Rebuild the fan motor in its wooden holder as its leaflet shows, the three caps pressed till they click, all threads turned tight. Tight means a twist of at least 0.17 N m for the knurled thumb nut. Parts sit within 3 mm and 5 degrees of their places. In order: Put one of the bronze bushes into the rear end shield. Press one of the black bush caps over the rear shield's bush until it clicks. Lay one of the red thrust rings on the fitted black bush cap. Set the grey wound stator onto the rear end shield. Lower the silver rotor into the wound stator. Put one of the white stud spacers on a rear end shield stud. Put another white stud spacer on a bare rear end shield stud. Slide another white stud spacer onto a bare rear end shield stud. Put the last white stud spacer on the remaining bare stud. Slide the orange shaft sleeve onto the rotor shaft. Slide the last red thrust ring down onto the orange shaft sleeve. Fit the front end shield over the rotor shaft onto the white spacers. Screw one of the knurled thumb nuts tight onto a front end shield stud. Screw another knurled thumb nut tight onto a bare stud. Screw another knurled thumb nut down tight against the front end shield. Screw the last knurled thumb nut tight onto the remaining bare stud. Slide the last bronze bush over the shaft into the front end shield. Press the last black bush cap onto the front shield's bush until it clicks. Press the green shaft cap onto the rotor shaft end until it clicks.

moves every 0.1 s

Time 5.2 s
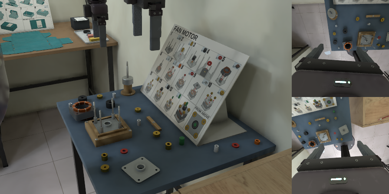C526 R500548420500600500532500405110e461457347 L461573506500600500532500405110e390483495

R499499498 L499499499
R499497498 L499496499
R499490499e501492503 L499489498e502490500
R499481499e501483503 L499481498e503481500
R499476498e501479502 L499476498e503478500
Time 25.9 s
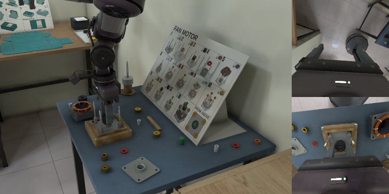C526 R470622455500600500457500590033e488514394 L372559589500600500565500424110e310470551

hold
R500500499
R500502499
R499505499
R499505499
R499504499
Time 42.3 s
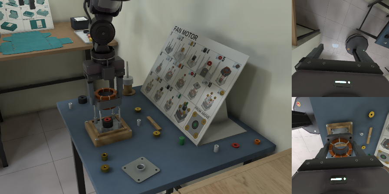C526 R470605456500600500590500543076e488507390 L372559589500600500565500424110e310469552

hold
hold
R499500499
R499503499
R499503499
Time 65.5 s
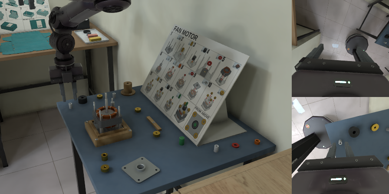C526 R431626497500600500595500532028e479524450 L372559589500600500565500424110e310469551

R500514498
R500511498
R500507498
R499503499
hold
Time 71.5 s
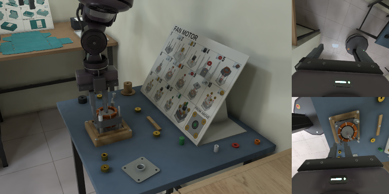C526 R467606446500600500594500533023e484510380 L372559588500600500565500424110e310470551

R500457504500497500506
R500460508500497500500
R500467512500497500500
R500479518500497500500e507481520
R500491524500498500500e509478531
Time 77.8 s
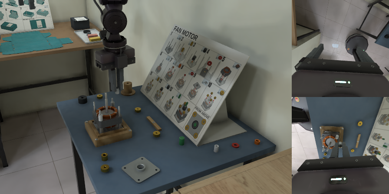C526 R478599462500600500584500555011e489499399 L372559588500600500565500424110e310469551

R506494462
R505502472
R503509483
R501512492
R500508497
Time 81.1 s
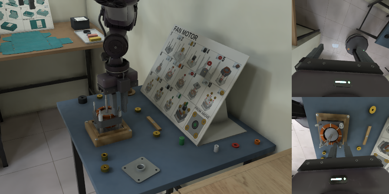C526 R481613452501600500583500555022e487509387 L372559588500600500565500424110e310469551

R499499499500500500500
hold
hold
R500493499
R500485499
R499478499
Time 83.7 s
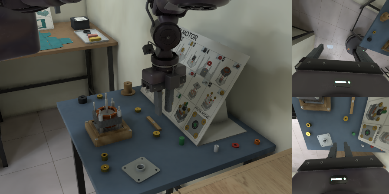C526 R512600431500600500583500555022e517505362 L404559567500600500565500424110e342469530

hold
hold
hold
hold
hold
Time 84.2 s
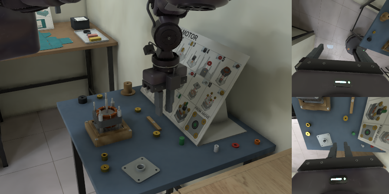C526 R513600430500600500584500555022e517505361 L405559567500600500565500424110e342469530

hold
R507501500502503501506
R517503500505506503500
R527505501508508505500
R534505502510510505500
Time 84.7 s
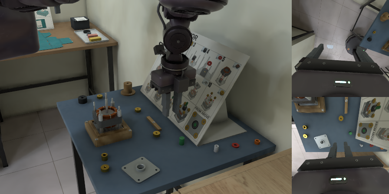C526 R519602431496600507588500548022e515507357 L404559567500600500565500424110e342469530

R537505502510512505500
R537506502510512504500
R536508502509508503500
R534510501506505502500
R532514501
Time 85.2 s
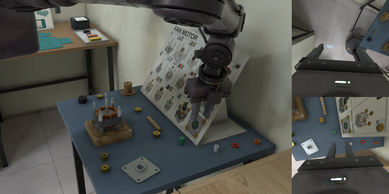C526 R540606432491597524595500532028e514509354 L404559567500600500565500424110e342469530

R528520501
R522525500e510503522
R515528499
R508523499
R502517499
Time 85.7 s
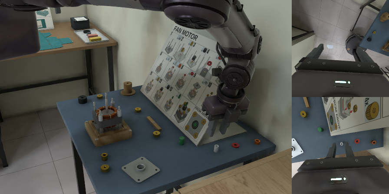C526 R551620432491597524595501532028e518512364 L405559567500600500565500424110e342469530

R500508500
R499502499
hold
hold
R500505499
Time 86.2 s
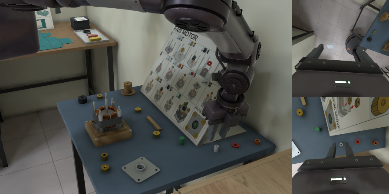C526 R551622432492597525595500532028e518513365 L404559567500600500565500424110e342469530

R501511499500501499500
R500514499
R499513500
R499510500
R499507500
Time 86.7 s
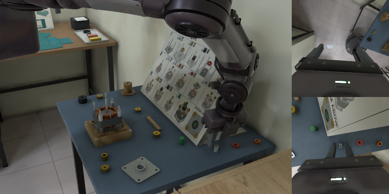C526 R552629432493597525595499531028e519516367 L404559567500600500565500424110e342469530

R499503499
hold
hold
R500500499500500500472
hold
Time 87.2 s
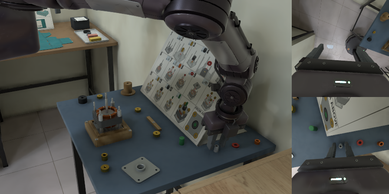C526 R552630432493597525595499531028e519517368 L404559567500600500565500424110e342469530

R499499500
hold
hold
hold
hold
hold
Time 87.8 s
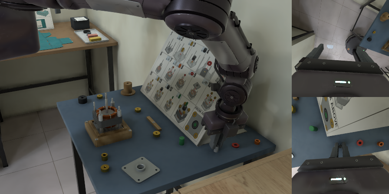C526 R552630432493597525595499531011e519517368 L404559567500600500565500424110e342469530

R499490499
R498479499
R496467499
R493461499
R488460499
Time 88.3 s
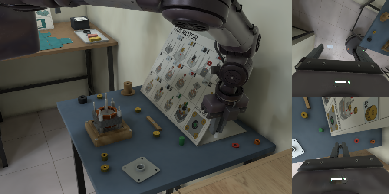C526 R550615432493597525595499531011e517512361 L404559567500600500565500424110e342469530

R483463499
R478468500e493490486
R473473500500499501500e494491486
R467478499500496501500
R463482499500492500500
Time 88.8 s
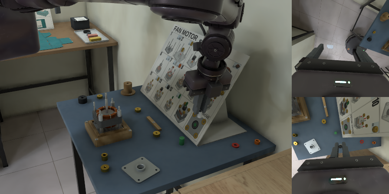C526 R535599432492597524594499535011e512508352 L404559567500600500565500424110e342469530

R458486499500489500500
R453489499500487501500
R450492501500486501500
R448492505500485500500
R447492508500485500500
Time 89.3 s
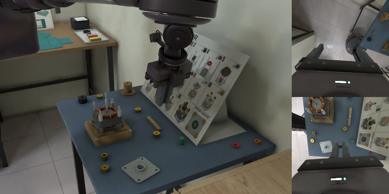C526 R511594433486597522583499556011e510508348 L404559567500600500565500424110e342469530

R448492512500486500500
R450492516500486501500e514491528
R451492519500485501500
R453491522500485500500
R454492524500485500500
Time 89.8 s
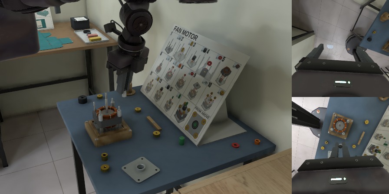C526 R482590445481597516562499578011e518504363 L404559567500600500565500424110e342469530

R456495526500486501500
R459499525500487501500
R463505523500488500500e506498556
R468511519501489500500e501502549
R477518513501490500500e499507537
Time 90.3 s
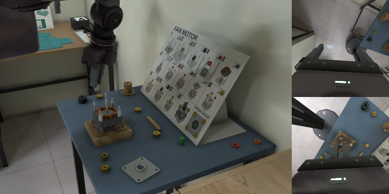C526 R461593458477597510542500591011e522502394 L404560567500600500565500424110e342469530

R485523508501491500500
R492522503500493500500
R498518500500496500500
R500509499
hold
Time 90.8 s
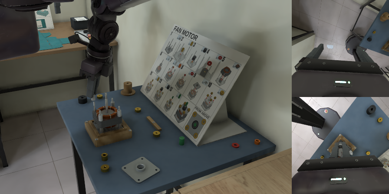C526 R459602460476597508533500594011e522508403 L404559567500600500565500424110e342469530

hold
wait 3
R501500498
hold
hold
hold
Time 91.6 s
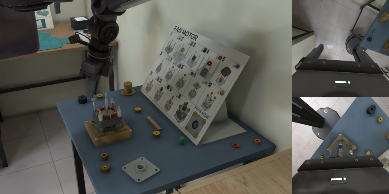C526 R459602460476597509534500594011e522508403 L404559567500600500565500424110e342469530

R501502498500499500500
R501504498
R501505499
R501504499
R500502498
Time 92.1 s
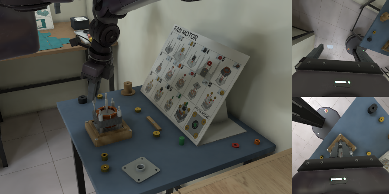C526 R459604459476597508533500595011e522509403 L404559567500600500565500424110e342469530

hold
hold
R500500499
R500501499
R500506499
R500511498
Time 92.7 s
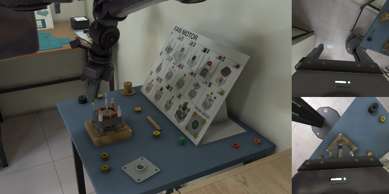C526 R459606459476597508533500594011e522510403 L404559567500600500565500424110e342469530

R500513498
R500513499
R500511499
R500507499501500500511
R500503498
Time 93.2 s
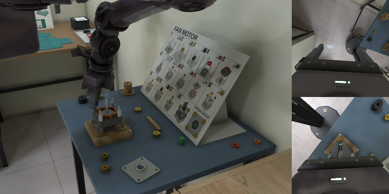C526 R459612459476597509533500594011e522514403 L404559567500600500565500424110e342469530

hold
hold
R500500499
hold
hold
hold
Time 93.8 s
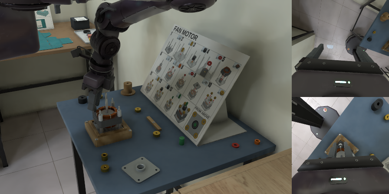C526 R459612459476597509533500594022e522514403 L404559567500600500565500424110e342469530

R500489498
R500479498
R503471496e501480493 Le503499501
R507467493500500500510
R513471489
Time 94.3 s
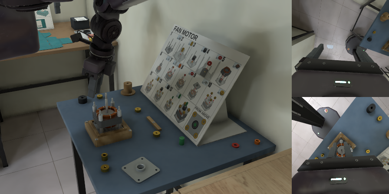C526 R461599458476597509533499594022e522506399 L404559567500600500565500424110e342469530

R519479485
R525491480
R530500476
R536507473
R541510472e493503456
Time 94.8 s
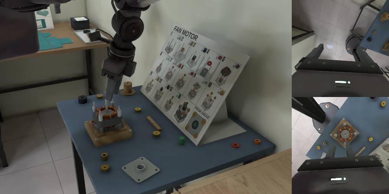C526 R476596447476597509533499594032e522504377 L404559567500600500565500424110e342469530

R543512473e491502462
R544512475e490503470
R546512478e492502475
R547512480
R548513483499501500500
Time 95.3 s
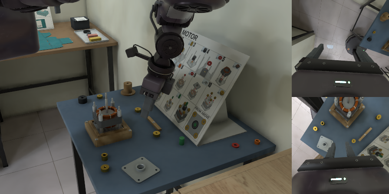C526 R504604433475597509533500594032e517506360 L404559567500600500565500424110e342469530

R547513486500504501500
R548512490502519502500
R549512494503534504500
R550512498504540505500
R551511501505541505500
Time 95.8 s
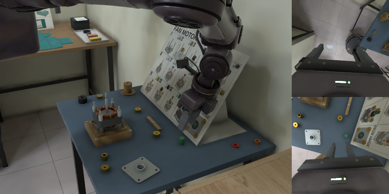C526 R531611430477594526575500566032e514510354 L404559567500600500565500424110e342469530

R552511505506541504500
R553511508507541503500e501505502
R553511510507541501500
R553510512507541500500
R552510514508541499500
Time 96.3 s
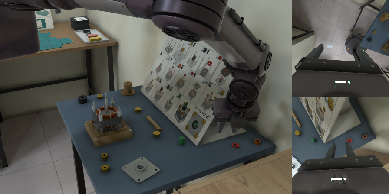C526 R561618434503588547600500493032e514514355 L405559567500600500565500424110e342469530

R552509516508540498500
R549508515507538498500
R544507514506535497500
R533506511504527497500
R520503508503517497500
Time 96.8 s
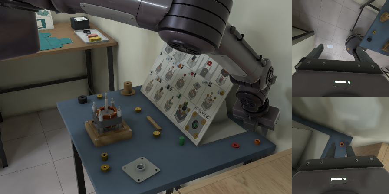C526 R585622441535583544577500437032e517521363 L405559567500600500565500424110e342469530

R508500504502508498500
R501499501501503499500
R499499500
hold
hold
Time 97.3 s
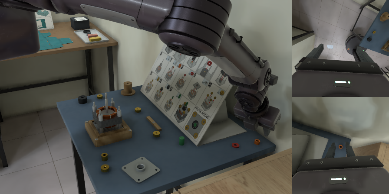C526 R586622441539582543574500433032e517523365 L404559567500600500565500424110e342469530

hold
R498499501
hold
R498499500
hold
hold
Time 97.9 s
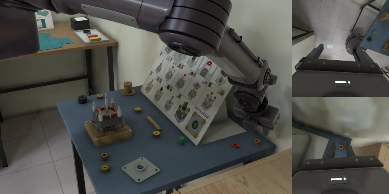C526 R586622442539582543574500433032e517523365 L404559567500600500565500424110e342469530

R499506499e503501508
R499512499
R500513500
R499514499499500500500
R499511499
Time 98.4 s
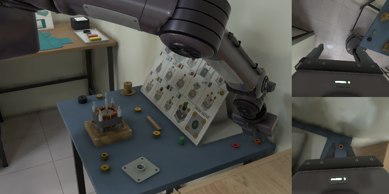C526 R586628442538582543574500433032e518525368 L405559567500600500565500424110e342469530

R499507499
R499503499
hold
hold
R499499500500500500468
hold
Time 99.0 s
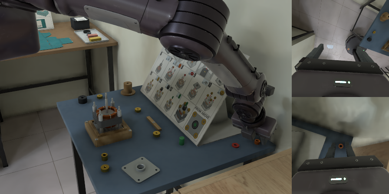C526 R586631442538582542574500433032e518526369 L404559567500600500565500424110e342469530

hold
hold
hold
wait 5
R499499498
hold
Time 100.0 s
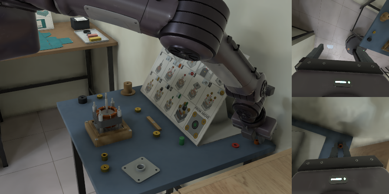C526 R586631442538582542574500433015e518526369 L404559567500600500565500424110e342469530

hold
hold
R499490500500497500500
R499479500500494500500
R497468500500489500500
R496462500500484500500
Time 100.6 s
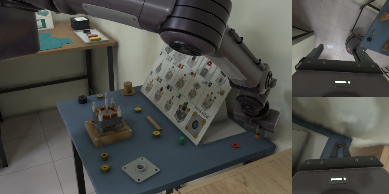C526 R586623442534582546580499441015e518522365 L405559567500600500565500424110e342469530

R495459500501482500500
R494459500501482500500
R493459500500482500500e500482495
R491459499500482500500
R489459497500482501500
